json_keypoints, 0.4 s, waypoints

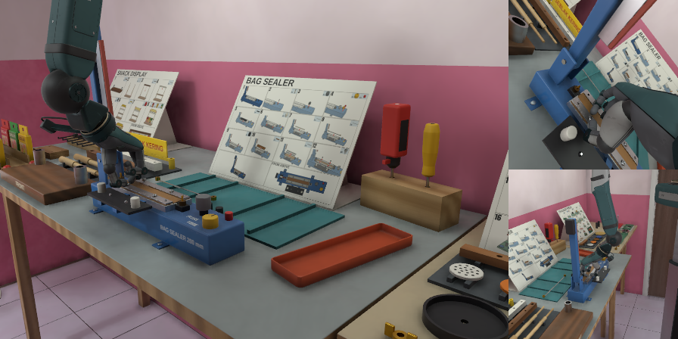R 376 -252 868, -1 -7 -100, 81 -58 3, 3, tips 15 34 105, 21 59 107, 6 44 69. Base. Camera -498 -459 1138, 96 -5 -26, -6 -100 -1
{"arm": {"points": [377.2, -243.5, 988.1, 366.9, -245.3, 868.0, 385.4, -258.6, 868.8], "thumb": [15.4, 34.0, 105.0], "index": [21.3, 59.1, 107.5], "middle": [6.2, 44.5, 69.5]}, "base": [0.0, 0.0, 0.000]}

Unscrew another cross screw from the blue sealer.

{"arm": {"points": [377.2, -243.6, 988.1, 368.0, -246.2, 868.1, 384.3, -257.8, 868.7], "thumb": [18.5, 41.9, 103.0], "index": [19.7, 48.6, 104.5], "middle": [6.2, 44.5, 69.3]}}
